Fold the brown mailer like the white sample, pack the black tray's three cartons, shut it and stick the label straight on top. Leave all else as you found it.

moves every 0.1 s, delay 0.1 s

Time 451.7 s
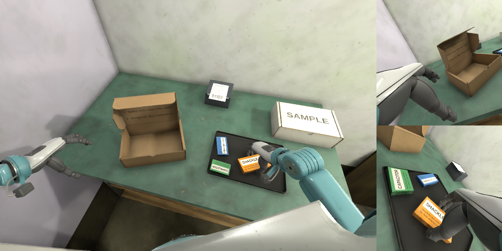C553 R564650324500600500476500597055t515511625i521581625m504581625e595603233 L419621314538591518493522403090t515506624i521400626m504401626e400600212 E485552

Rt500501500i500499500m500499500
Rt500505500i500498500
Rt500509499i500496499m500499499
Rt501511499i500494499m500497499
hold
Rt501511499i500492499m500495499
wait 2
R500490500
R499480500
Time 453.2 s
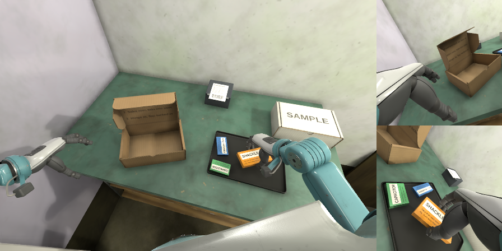C553 R557635325500600502478498597051t515513624i521579625m504579625e592605238 L419621314538591518493522403090t515506624i521400626m504401626e400600212 E485552

R456482506503503501500
R455486507502503501500
R453489507502503501500
R451493506503503501500e473508524
R453495506503503501500e486503529
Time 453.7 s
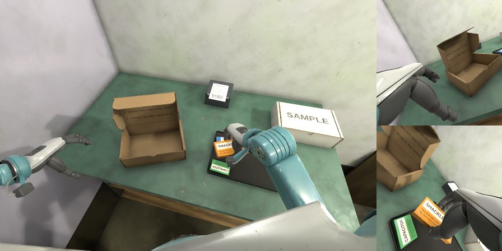C553 R533626328499600507483493598051t515513624i521579625m504579625e574612249 L419621314538591518493522403090t515506624i521400626m504401626e400600212 E485552

R471498504e495500521
R490499501e499500508
hold
hold
hold
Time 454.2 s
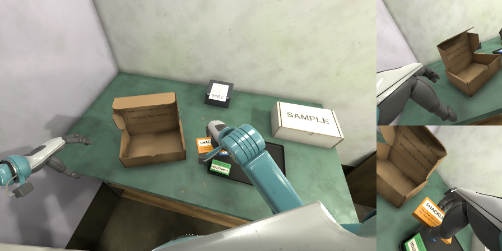C553 R523625329499600509485491599051t515513624i521579625m504579625e573612255 L419620314538591518493522403090t515506624i521400626m504401626e400600212 E485552

hold
hold
R501500500
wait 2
R500500500
hold
R488500496
R467500488501500500500e487501508
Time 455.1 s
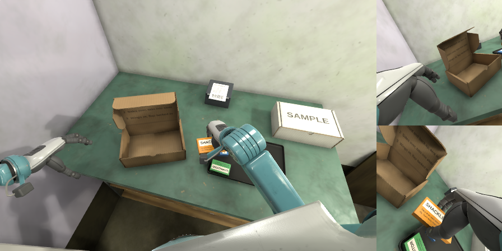C553 R521625329499600509485491598051t515513624i521579625m504579625e572612255 L419620314538591518493522403090t515506624i521400626m504401626e400600212 E485552

R450500486502500500500e485499522
R445500490502500500500e482497533
R446501497e475495536
R447501504501500501500e466495528
R449502512501500501500e460494520
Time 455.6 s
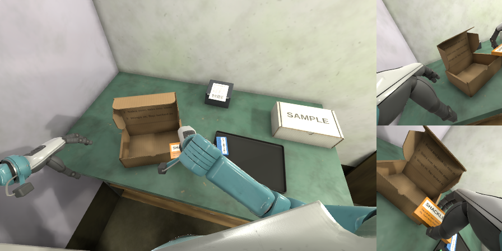C553 R494626326499599511485489598051t515513624i521579625m504579625e560611269 L419620314538591518493522403090t515506624i521400626m504401626e400600212 E485552

R451503520t499511499e458492518
R459505528e464489519
R472507534e475487523
R484514532496500500500e489486526
R494525523492500500500e495489521
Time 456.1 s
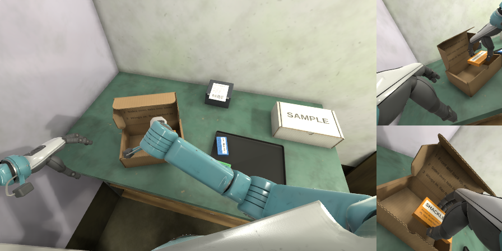C553 R476630340499600510486490598051t514513624i521578625m504579625e544605281 L419620314538591518493522403090t515506624i521400626m504401626e400600212 E485552

R499532513492500500500e498495510
R501533506495500500500
R500529502497500500500
R500525500
R500519500
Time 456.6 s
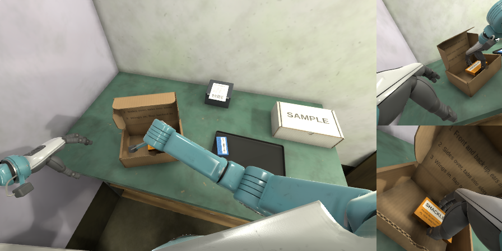C553 R475646343500600501486499599051t514513624i521578625m504579625e543604282 L419620314538591518493522403090t515506624i521400626m504401626e400600212 E485552

R500512500e503499502
R500506500t501511499e503498505
hold
R501501500
hold
hold
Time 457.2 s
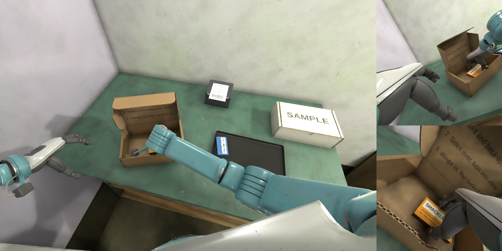C553 R475650343500600501485499599051t515513624i521578625m504579625e544604283 L419620314538591518493522403090t515506624i521400626m504401626e400600212 E485552

Rt501506500i500497500m500498500
Rt499500500i500499500m500499500
Rt500499500i500501500m500501500
Rt500498500i500502500m500502500
Rt500498500i500502500m500503500
Rt500498500i500503500m500503500
Rt500492500i500509500m500508500
Rt500485499i500514500m500513500
